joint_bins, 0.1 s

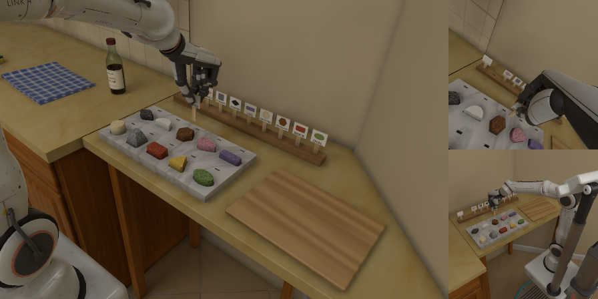R joints -12 -1 112 -27 33 19, 638 104 157, 9 0 -100, 100 -4 9, 0, tips 21 55 176, 34 76 178, 9 77 178, -15 60 80, -31 60 72. Torso joints 484. Base. Camera -27 -471 604, 67 46 -58, 59 -80 4

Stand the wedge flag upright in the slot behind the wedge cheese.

134 117 140 138 125 117 0 128 128 128 128 128 128 128 128 128 128 128 128 128 128 128 128 128 128 128
